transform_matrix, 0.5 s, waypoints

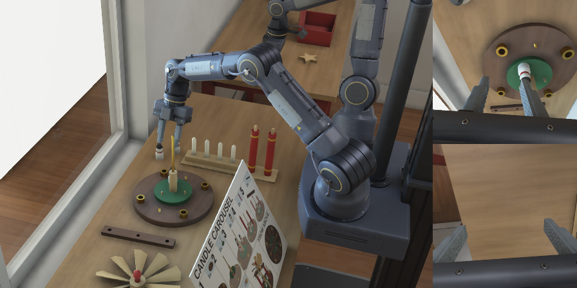R 360 -360 1012, 0 0 -100, 0 100 0, 110. L 597 40 907, 5 32 -94, -98 18 1, 44. Base. Camera 98 1337 1873, 21 -79 -57, -96 -29 4
right matrix: -1.000 0.000 -0.002 0.360 0.000 1.000 0.001 -0.360 0.002 0.001 -1.000 1.012; gripper: 0.110
left matrix: -0.175 -0.983 0.053 0.597 -0.928 0.183 0.324 0.040 -0.329 0.007 -0.944 0.907; gripper: 0.044
base: 0.000 0.000 0.000

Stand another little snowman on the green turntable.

left matrix: -0.523 -0.835 0.174 0.625 -0.790 0.551 0.268 -0.005 -0.319 0.003 -0.948 0.880
